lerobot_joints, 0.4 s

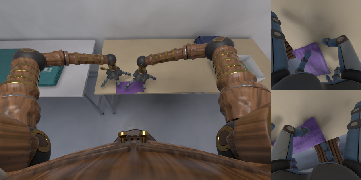R joints 26 79 -121 95 75 -62 -123, 613 -68 849, -2 -1 -100, -95 -32 2, 66, tips 0 -43 179, 141 0 162, 0 42 179, -146 0 157. L joints 35 77 -119 91 72 -62 -90, 658 156 840, 2 1 -100, 90 43 2, 63, tips 0 40 179, 141 0 162, 0 -42 179, -142 0 161. Torso joints 477. Base. Camera 103 -1 1702, 46 -2 -89, -3 -100 0
{"right_j1.pos": 26.3, "right_j2.pos": 78.5, "right_j3.pos": -120.8, "right_j4.pos": 94.6, "right_j5.pos": 74.9, "right_j6.pos": -61.6, "right_j7.pos": -123.4, "right_grip.pos": 34, "right_thumb_x.pos": 0.0, "right_thumb_y.pos": -43.0, "right_thumb_z.pos": 178.7, "right_index_x.pos": 141.3, "right_index_y.pos": 0.0, "right_index_z.pos": 161.7, "right_middle_x.pos": 0.3, "right_middle_y.pos": 42.1, "right_middle_z.pos": 178.6, "right_ring_x.pos": -146.0, "right_ring_y.pos": 0.0, "right_ring_z.pos": 157.5, "left_j1.pos": 35.0, "left_j2.pos": 76.6, "left_j3.pos": -119.4, "left_j4.pos": 91.2, "left_j5.pos": 72.5, "left_j6.pos": -61.6, "left_j7.pos": -89.9, "left_grip.pos": 32, "left_thumb_x.pos": 0.0, "left_thumb_y.pos": 40.3, "left_thumb_z.pos": 178.5, "left_index_x.pos": 141.3, "left_index_y.pos": 0.0, "left_index_z.pos": 161.7, "left_middle_x.pos": 0.0, "left_middle_y.pos": -42.1, "left_middle_z.pos": 178.6, "left_ring_x.pos": -142.2, "left_ring_y.pos": 0.0, "left_ring_z.pos": 161.0, "t1.pos": 477.2, "forward.pos": 0.0, "left.pos": 0.0, "turn_left.pos": 0.0}

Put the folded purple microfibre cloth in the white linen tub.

{"right_j1.pos": 24.7, "right_j2.pos": 78.0, "right_j3.pos": -120.3, "right_j4.pos": 89.0, "right_j5.pos": 77.0, "right_j6.pos": -60.6, "right_j7.pos": -127.1, "right_grip.pos": 29, "right_thumb_x.pos": 0.0, "right_thumb_y.pos": -39.8, "right_thumb_z.pos": 178.7, "right_index_x.pos": 146.3, "right_index_y.pos": 0.0, "right_index_z.pos": 157.7, "right_middle_x.pos": 0.3, "right_middle_y.pos": 37.5, "right_middle_z.pos": 178.4, "right_ring_x.pos": -145.8, "right_ring_y.pos": 0.0, "right_ring_z.pos": 157.4, "left_j1.pos": 34.5, "left_j2.pos": 76.6, "left_j3.pos": -119.6, "left_j4.pos": 91.2, "left_j5.pos": 73.2, "left_j6.pos": -61.2, "left_j7.pos": -94.7, "left_grip.pos": 26, "left_thumb_x.pos": 0.0, "left_thumb_y.pos": 33.7, "left_thumb_z.pos": 178.5, "left_index_x.pos": 146.0, "left_index_y.pos": 0.0, "left_index_z.pos": 157.3, "left_middle_x.pos": 0.0, "left_middle_y.pos": -35.7, "left_middle_z.pos": 178.6, "left_ring_x.pos": -145.9, "left_ring_y.pos": 0.0, "left_ring_z.pos": 157.4, "t1.pos": 477.2, "forward.pos": 0.2, "left.pos": 0.1, "turn_left.pos": 0.0}
